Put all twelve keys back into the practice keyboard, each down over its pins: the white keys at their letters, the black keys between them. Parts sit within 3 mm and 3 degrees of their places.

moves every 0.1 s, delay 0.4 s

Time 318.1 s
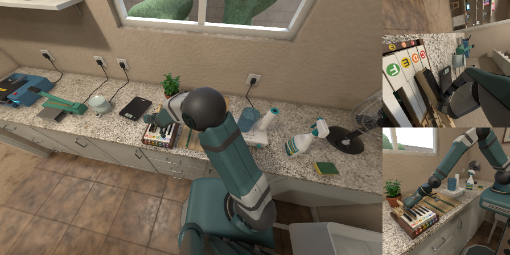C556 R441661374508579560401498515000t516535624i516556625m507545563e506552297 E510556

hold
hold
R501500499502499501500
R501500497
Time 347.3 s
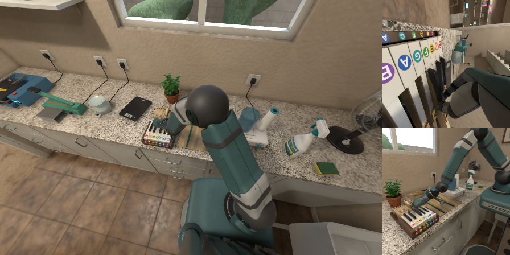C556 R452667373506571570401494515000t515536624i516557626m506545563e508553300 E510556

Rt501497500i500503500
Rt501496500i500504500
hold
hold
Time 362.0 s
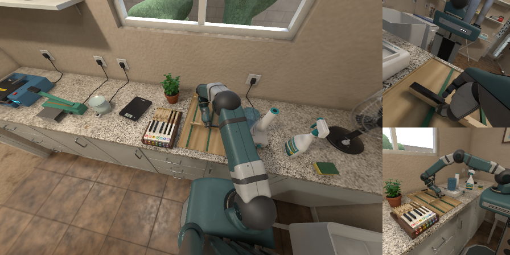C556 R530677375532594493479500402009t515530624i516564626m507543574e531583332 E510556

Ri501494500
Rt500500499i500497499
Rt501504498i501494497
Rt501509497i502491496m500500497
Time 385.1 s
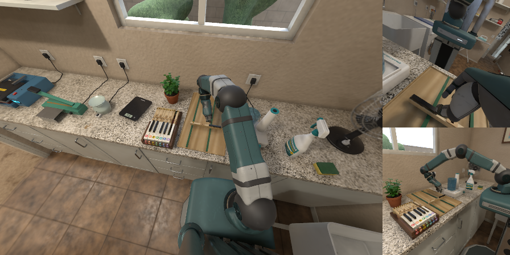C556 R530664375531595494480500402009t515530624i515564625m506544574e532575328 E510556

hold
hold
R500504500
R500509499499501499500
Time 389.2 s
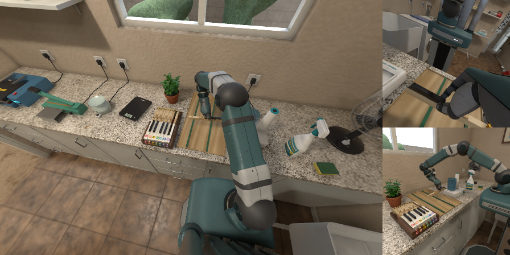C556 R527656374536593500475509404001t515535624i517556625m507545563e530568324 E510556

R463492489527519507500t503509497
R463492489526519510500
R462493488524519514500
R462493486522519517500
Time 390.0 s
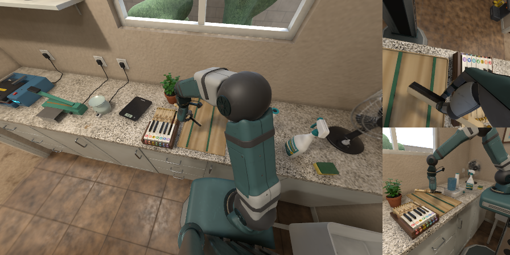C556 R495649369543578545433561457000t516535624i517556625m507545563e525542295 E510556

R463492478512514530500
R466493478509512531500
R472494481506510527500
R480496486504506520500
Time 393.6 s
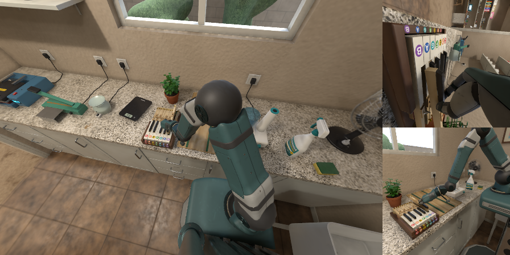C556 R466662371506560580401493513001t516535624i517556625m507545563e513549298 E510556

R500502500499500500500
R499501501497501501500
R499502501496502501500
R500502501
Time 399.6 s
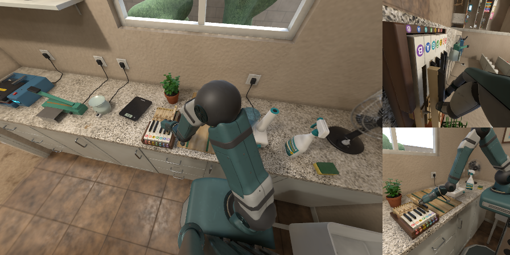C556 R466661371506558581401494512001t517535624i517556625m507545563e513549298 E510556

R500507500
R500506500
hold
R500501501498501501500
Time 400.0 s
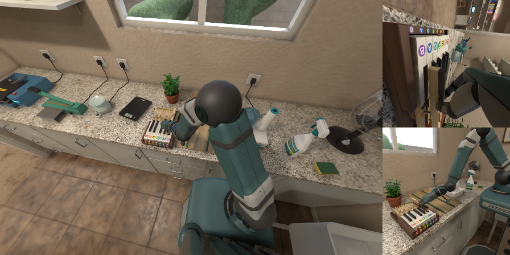C556 R465662371507559581401498511001t517535624i517556625m507545563e513549298 E510556

R500501501497502502500
R500501501
hold
R501498499504498499500
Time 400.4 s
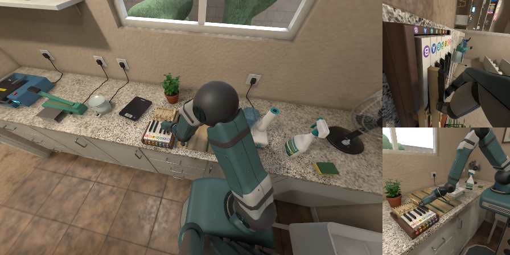C556 R465664371507559581401498511001t516535624i517556625m507545563e512550299 E510556

R502496498508496498500
R501497497506497498500
hold
R500502501498501500500
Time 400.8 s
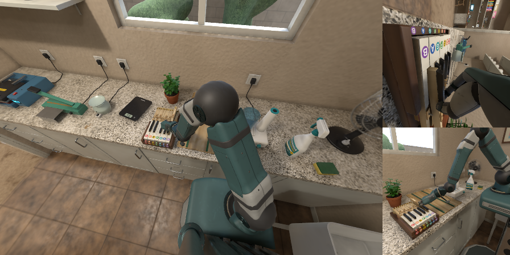C556 R465664371508561579401496513001t516535624i517556625m507545563e512550299 E510556

R500504502496502501500
R500503502496502501500
hold
hold
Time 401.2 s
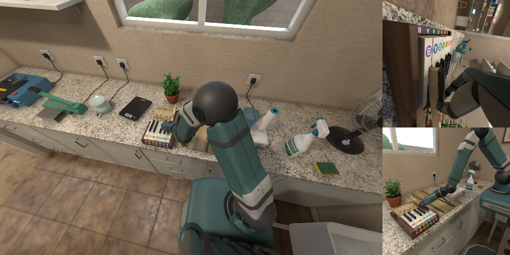C556 R466663370506555583400498509001t516535624i517556625m507545563e512550299 E510556

hold
R500500498501500502500
R501500497502500503500
R501502498502500502500
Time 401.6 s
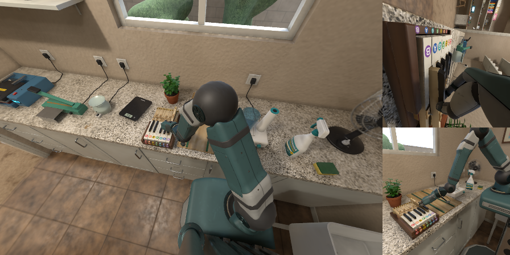C556 R466665371507559581401497511001t516535624i517556625m507545563e512550300 E510556

R501503499501500501500
R501505500
R500507500
R500507500
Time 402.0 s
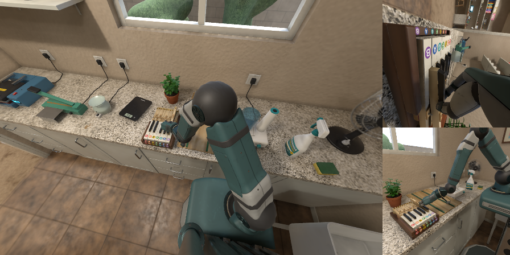C556 R466664370506558581401495511001t516535624i517556625m507545563e512551300 E510556

R500507500
R501506500
R500504500t501507498i500493498
R500502499t500502499i500498499
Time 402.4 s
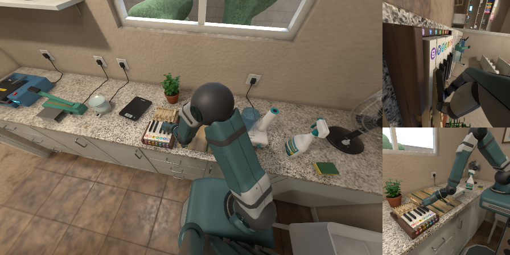C556 R466667370506557582401494511001t516535624i517556625m507545563e511552301 E510556

Rt500499500i500501500
Rt501497500i501503500
Rt501497500
Ri500503500
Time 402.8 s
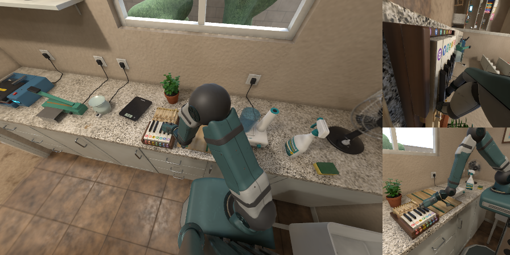C556 R466669370506557582401494511001t516535624i517556625m507545563e510554303 E510556

R500501500t500499500i500504500
Rt500501500
R500500500t500502500i500505501
R500496500i500506501
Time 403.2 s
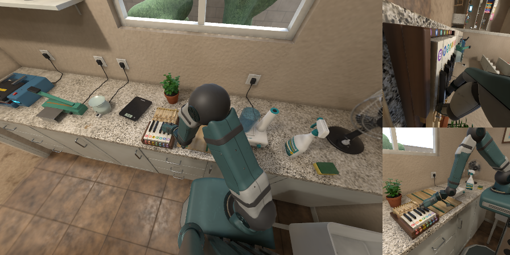C556 R466669370506557582401494511004t516532624i517557625m507545563e509554303 E510556

R500490500t500499500i500507502
R500478501t500499500i500506501
R501470501m500500501
R501470500t499499500i499500499m500499505
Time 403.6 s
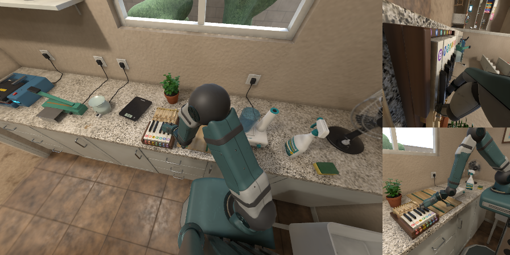C556 R466669370506557582401494511004t516532624i517557624m507545563e509554303 E510556

R500477500m500500506
R500488500i499499500m500500506
R500496500i499500500m500500503
Rm499500502
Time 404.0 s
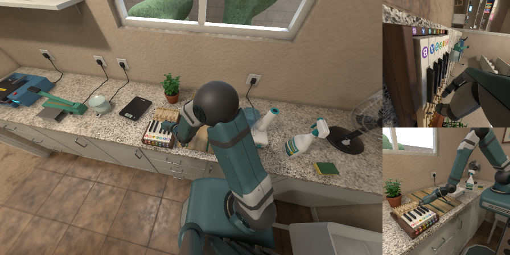C556 R466661370506557582401494511008t516532624i517564626m507545563e513549298 E510556

Rm499500502
R501499501t500493500i500506500
R506495501497502501500t500481500i500518500m500500502
R512489501493505501500t500473500i500526500m500500502
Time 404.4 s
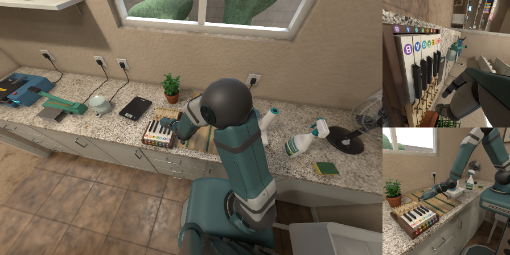C556 R466655370506557582401494511008t515531624i515564625m507544570e516545294 E510556

R521481501486509502500
R529473501481513503500t500488500m500499502
R533469501479516503500
R533470500480516503500
R526477500484513502500
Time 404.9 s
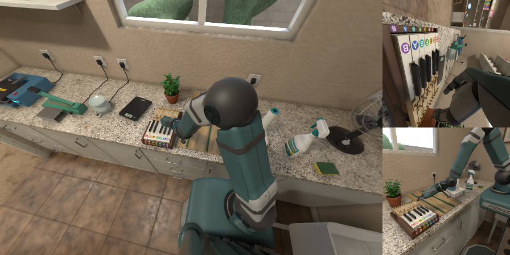C556 R468653370508561579401494515032t515515624i515580626m506544572e519543292 E510556

R518485500489509501500
R509493501495505501500
R504498501498502500500
hold
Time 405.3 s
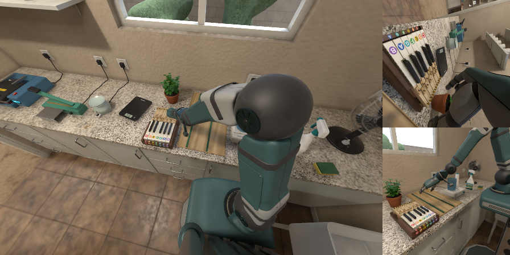C556 R480643369519580557407497536049t515503624i515591625m506543574e530534281 E510556

hold
hold
hold
hold
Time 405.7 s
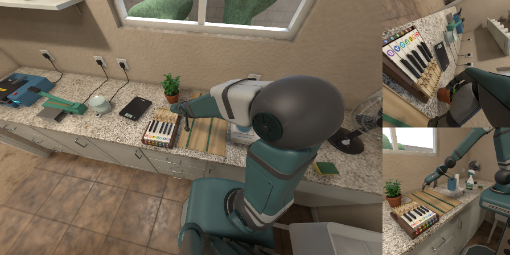C556 R485639369522586547410500544049t515503624i515591625m506543574e533533278 E510556

hold
hold
hold
hold
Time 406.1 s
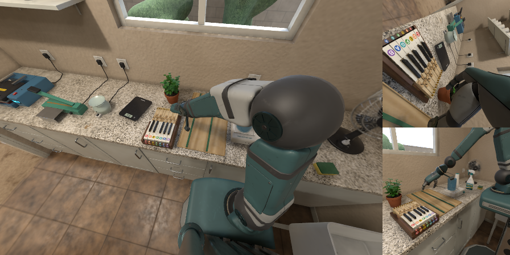C556 R485639369523586546410500544049t515503624i515591625m506543574e533533278 E510556

hold
hold
hold
hold
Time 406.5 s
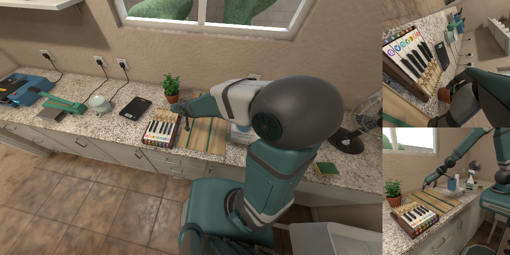C556 R485639369523586546410500544049t515503624i515591625m506543574e533533278 E510556

done
